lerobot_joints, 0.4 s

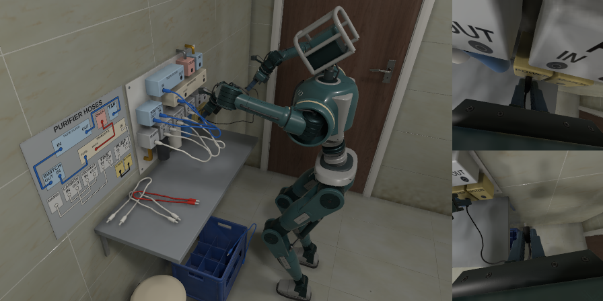R joints 123 66 -109 135 75 -72 64, 434 -226 1054, 58 6 -81, 12 -99 1, 13. L joints 106 12 -115 86 73 -61 82, 592 19 961, 56 0 -83, 0 -100 1, 13. Torso joints 374. Base. Camera -78 1354 1763, 31 -77 -56, -92 -38 1
{"right_j1.pos": 122.9, "right_j2.pos": 66.2, "right_j3.pos": -109.2, "right_j4.pos": 134.5, "right_j5.pos": 74.8, "right_j6.pos": -72.2, "right_j7.pos": 64.1, "right_grip.pos": 12, "left_j1.pos": 106.2, "left_j2.pos": 11.9, "left_j3.pos": -114.8, "left_j4.pos": 85.8, "left_j5.pos": 72.6, "left_j6.pos": -61.2, "left_j7.pos": 82.5, "left_grip.pos": 12, "t1.pos": 374.3, "forward.pos": 0.0, "left.pos": 0.0, "turn_left.pos": 0.0}

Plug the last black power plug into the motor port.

{"right_j1.pos": 122.9, "right_j2.pos": 66.2, "right_j3.pos": -109.2, "right_j4.pos": 134.5, "right_j5.pos": 74.8, "right_j6.pos": -72.2, "right_j7.pos": 64.1, "right_grip.pos": 0, "left_j1.pos": 106.3, "left_j2.pos": 12.0, "left_j3.pos": -114.8, "left_j4.pos": 86.1, "left_j5.pos": 72.5, "left_j6.pos": -61.3, "left_j7.pos": 82.7, "left_grip.pos": 25, "t1.pos": 374.5, "forward.pos": -0.4, "left.pos": 0.1, "turn_left.pos": 0.0}
